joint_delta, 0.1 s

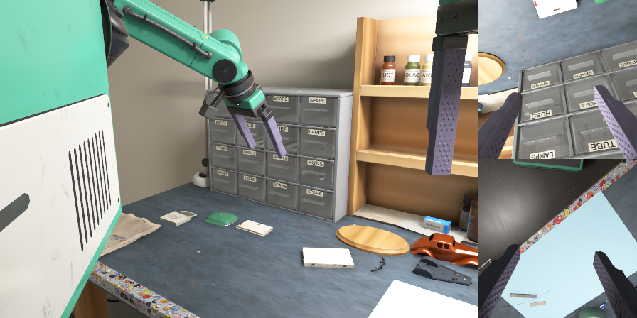R joints 107 7 -88 75 -75 98 -111, 384 73 287, 0 0 -100, 0 100 0, 80. L joints 43 127 -70 116 82 -36 41, 329 614 194, 40 32 -86, -57 82 5, 80. Torso joints 735. Camera 188 -158 367, 10 96 -25, 99 -11 -2

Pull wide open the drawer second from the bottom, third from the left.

R500499500499500500500500 L500445426424356586642500
